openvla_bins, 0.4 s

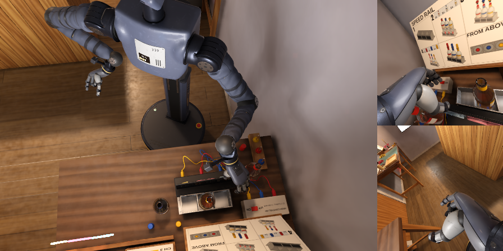R -502 -182 1323, -27 93 25, -79 -37 49, 53, tips 15 0 124, 15 93 125, 6 43 74, -10 40 66, -22 39 59. L 181 245 1067, -6 49 87, -65 -68 34, 55, tips 15 -12 124, 21 -82 126, 5 -82 126, -12 -82 122, -27 -84 109. Base. Camera 1350, 2 -35 -94

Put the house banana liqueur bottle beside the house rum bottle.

128 128 128 128 128 128 140 128 128 128 128 128 128 128 128 128 128 128 128 128 128 128 72 163 117 127 140 162 146 128 128 128 128 128 128 128 128 128 128 128 128 128 128 128 128 128 128
